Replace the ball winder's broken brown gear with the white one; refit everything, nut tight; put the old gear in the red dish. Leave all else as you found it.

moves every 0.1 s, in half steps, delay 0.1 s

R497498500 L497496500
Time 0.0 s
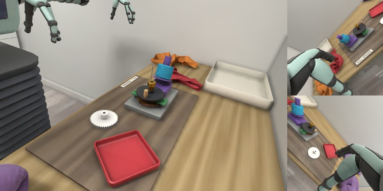C531 R438532362500600500590500457081t513490603i518589604m503590605e397475300 L476534461500600500409500542080t513510603i518411604m503411605e413520524

B501504499
B504516498
B508530496
B512542494
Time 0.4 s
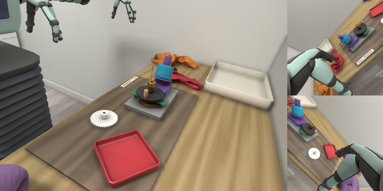C531 R440532363500600501590500457081t513490603i518589604m503590605e398475303 L478533463500600501410500543080t513510603i518411604m503411605e415520527

B514550492
B515554492
B514552492
B512544493
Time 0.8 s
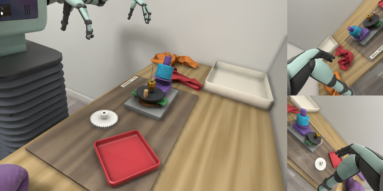C531 R456532381499600500589500455081t513490603i518589604m503590605e410475318 L497534480500600500411500545080t513510603i518411604m503411605e432520542

B509532495
B505518498
hold
hold
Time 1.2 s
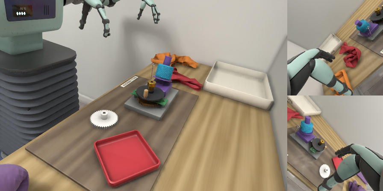C531 R464532389499600500589500454081t513490603i518589604m503590605e418475328 L506534487500600500411500546080t513510603i518411604m503411605e445519552

hold
hold
hold
hold
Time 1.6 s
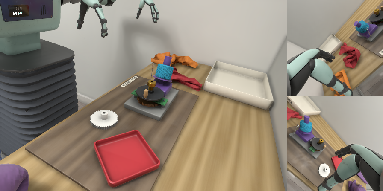C531 R463532388500600500589500454081t513490603i518589604m503590605e419475329 L505534486500600500411500546080t513510603i518411604m503411605e444520552

hold
hold
hold
Le510518493
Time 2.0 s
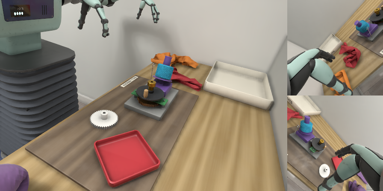C531 R463532388500600500589500454081t513490603i518589604m503590605e419475329 L505534487500600500411500546080t513510603i518411604m503411605e444520552

L498498501e516538488
Le521546482
R498498497t500502501i500498501m500498500 L498496497t500498501i500502501m500502500e523544478
R498502477t500507501i500493501m500492500 L499496476t500493501i500507501m500508500e527516482
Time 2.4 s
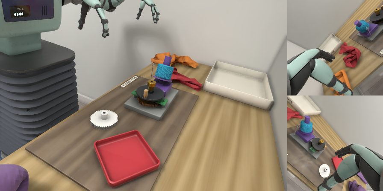C531 R463532388500600500589500454081t513490603i518589604m503590605e419475329 L505534487500600500411500546080t513510603i518411604m503411605e447527550

R495508451t500511501i500489501m500488500 L498502451500502500500t500489501i500511501m500512500e534486485
R495514424500498500500t500513500i500488500m500488500 L499504423500506500500t500487500i500512500m500512500e547466482
R498520404t500512500i500489500m500488500 L502504403500508500500t500488500i500511500m500512500e559450475
R498522398500498500500t500503500i500499500m500499500 L504506396500506500500t500489500i500511500m500512500e566438465
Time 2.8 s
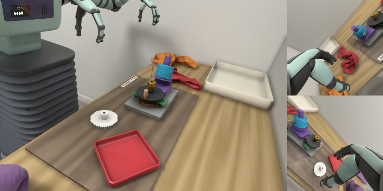C531 R463536373500600500589500455058t513504604i518574605m503575605e409480317 L506536471500600501413499549058t513496604i518426605m504425605e459521544

R497520400t501516499i500489499m500493499 L504506396499506498500t500494500i500503500m500502500e569440453
R495520401499498498500t500504500i500496500m500496500 L502506400497506500500t501482498i500511499m500506499e573470440
R496520402i500496500m500495500 L502506400497506500500t500496500i500503500m500504500e579510423
R497516417500498500500 L504506396497506500500t500490498i500508499m500506499e580534407
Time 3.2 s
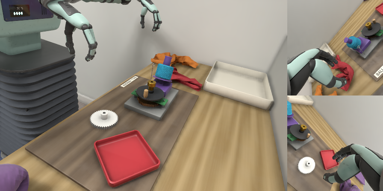C531 R463541351500600500590500456045t513511604i518569605m503570605e392486306 L508538449500600501415499552035t513482604i518436605m504433605e475514531

R499512438m500499500 L503506395499506498500t499505500i500499500m500502500e571540399
R497504467 L503508395499508498500
L502512396497508500500t500506501
L500516404497506500500
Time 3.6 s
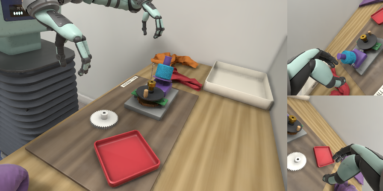C531 R463543342499600500590501457047t513510605i518569605m504569605e385487304 L509541426500600501418499557038t512486604i518435605m504435605e488521509

L501520412499506498500
L502526416499506498500
L501530419497506500500e507542420
L501532422497506500500
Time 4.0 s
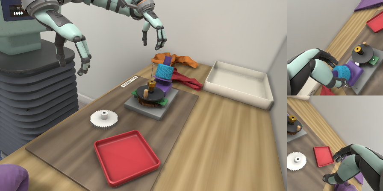C531 R463543342500600500590500457047t513510605i518569605m504569605e385487304 L510546409500600501420499560040t513487604i518435605m504435605e492525495

L501536422499506498500
L502534423499506498500
R498498501 L501534424497506500500
L501530434497506500500
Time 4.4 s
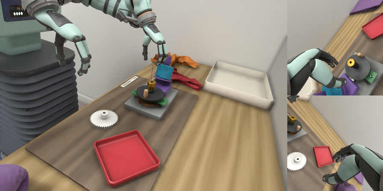C531 R463543342500600500590500457047t513510605i518569605m504569605e385487304 L511554392500600501422499563040t513487604i518435605m504435605e492532479

L500524447
L498514471499502498500
hold
hold
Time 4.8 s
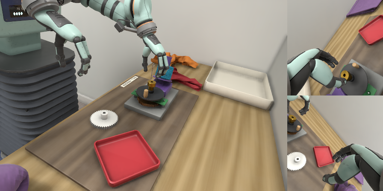C531 R463543342500600500590500457047t513510605i518569605m504569605e385487304 L512558382500600501424500565040t513487604i518435605m504435605e491535469

hold
hold
R498496501 L498496501
R498494504 L498494501
L498494504
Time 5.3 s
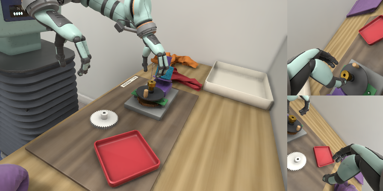C531 R463543342500600500590500457047t513510605i518569605m504569605e385487304 L512558382501600500424500565040t513487604i518435605m504435605e491535469

L498496504
hold
hold
L500504503500540500500t500497500i500501500
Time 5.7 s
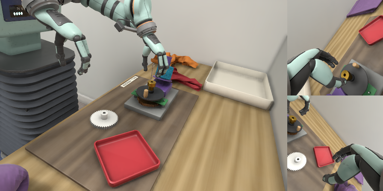C531 R463543342500600500590500457047t513510605i518569605m504569605e385487304 L512558382501600500424500565040t513487604i518435605m504435605e491535469

L502512503501578502500t500492499i500504500m500502500
L501516504498590501500t500497500i500501500m500501500
L499516506498592501500t500501500e494516502
L498514504498590501500
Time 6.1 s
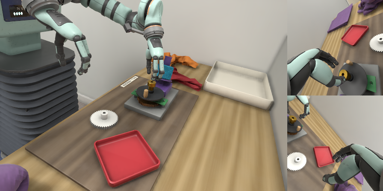C531 R463543342500600500590500457047t513510605i518569605m504569605e385487304 L512562383500600501479499598034t513483604i518436605m504436605e490538473

L497514502498590501500
L498516501499592498500
L500514503499584498500
L498512504500552500500
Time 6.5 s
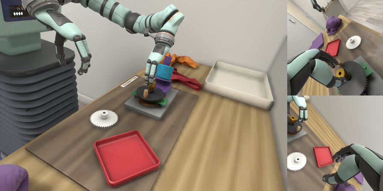C531 R463543342500600500590500457047t513510605i518569605m504569605e385487304 L512566383500600500544500590036t513485604i518436605m504436605e489536465

L497512502
L497508502
L498502504
hold
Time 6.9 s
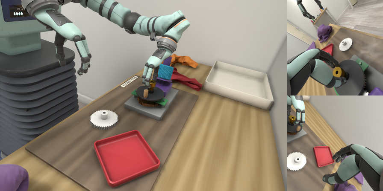C531 R463543342500600500590500457047t513510605i518569605m504569605e385487304 L512568383500600500551500586036t513485604i518436605m504436605e489536463

hold
L501498502t500498500i500502500m500502500
L501500502t500495500i500505500m500504500
L498498501500498500500
Lt500496500i500504500m500504500
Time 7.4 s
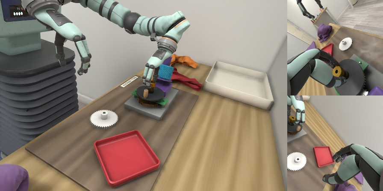C531 R463543342500600500590500457047t513510605i518569605m504569605e385487304 L512569383500600500551500586033t513484604i518438605m504438605e489536463

L498496504499498498500t500496500i500504500m500504500
Lt500501500i500504500m500504500
L498498501500498500500t500502500i500504500m500504500
L498498501500496500500i500504500m500504500
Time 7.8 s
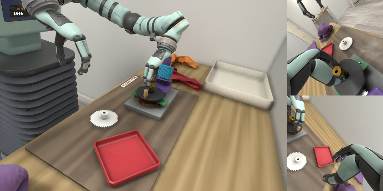C531 R463543342500600500590500457047t513510605i518569605m504569605e385487304 L512569383501600500550500587025t513481604i518443605m504442605e489537464

L498496501500496500500i500505500m500504500
L500496503500496500500t500495500i500502500m500501500
L500498503500486500500t501483496i499509497m500504498
L500498503500472500500t502473492i499515494m500507497
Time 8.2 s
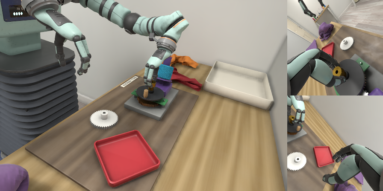C531 R463543342500600500590500457047t513510605i518569605m504569605e385487304 L512569383500600500547500588024t513482604i518446606m504445605e489537464

L498498501500456500500t503472490i499518492m500509496
L500496500500440500500t504472490i499519493m500511496
L502496499500420500500i499518493m500512496e497518535
L503498500499402498500t508472489
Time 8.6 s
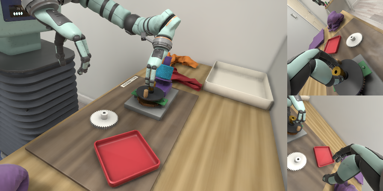C531 R463543342500600500590500457047t513510605i518569605m504569605e385487304 L512569383500600501517499599019t509479604i518448605m503445605e489539470

L503498500499394498500t509472489
L503496500497400500500e494508489
L501496502497438500500
L498496501500478500500
